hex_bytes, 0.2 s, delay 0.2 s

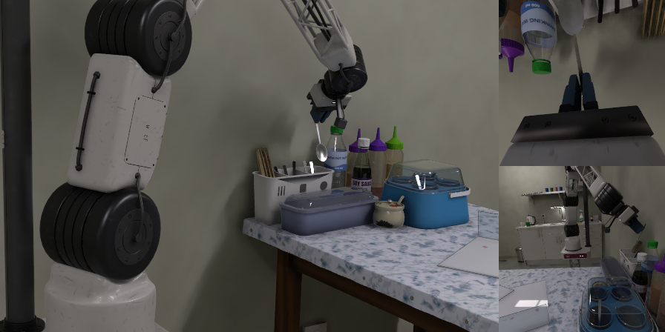R 193 285 2186, -28 72 64, -89 5 -45, 7. Camera 558, 1 19 98, 100 -4 0

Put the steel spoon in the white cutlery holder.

81B80E8A78008047EDFFF
